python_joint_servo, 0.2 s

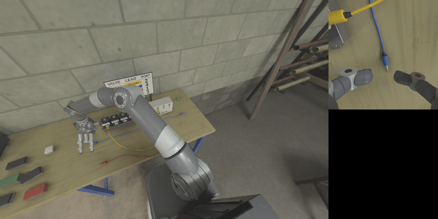R joints -22 59 37 70 -47 67 -128, 556 493 97, -4 13 -99, -98 20 7, 34, tips 0 -29 158, 30 118 163, 0 28 160, -30 124 157. Torso joints 827. Base. Camera 13 130 834, 62 -23 -75, -34 -94 0
arm.servo_j([-0.381, 1.025, 0.640, 1.224, -0.819, 1.167, -2.241])
arm.gripper.move(0.034)
arm.move_thumb(0.000, -0.029, 0.158)
arm.move_index(0.030, 0.118, 0.163)
arm.move_middle(0.000, 0.028, 0.160)
arm.move_ring(-0.030, 0.124, 0.157)
torso.move(0.827)
base.move(0.000, 0.000, 0.000)

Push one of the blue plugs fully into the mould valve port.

arm.servo_j([-0.407, 1.108, 0.647, 1.176, -0.850, 1.153, -2.365])
arm.gripper.move(0.033)
arm.move_index(0.030, 0.121, 0.159)
